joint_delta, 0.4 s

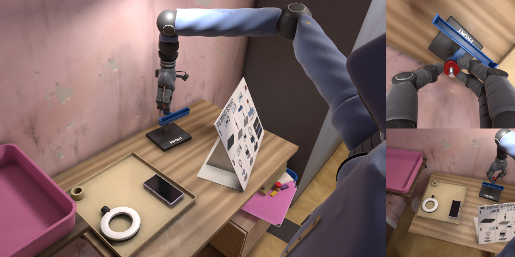R joints 112 40 -115 84 -81 17 15, 875 -364 169, 1 0 -100, -44 90 0, 23, tips 0 -24 177, 15 22 177, -15 21 178. Torso joints 617. Base. Camera 120 462 851, 48 -66 -58, -77 -63 8

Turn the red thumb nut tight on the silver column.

R475506544497469476951485t500512496i500494498m500493498 T502 B500500500
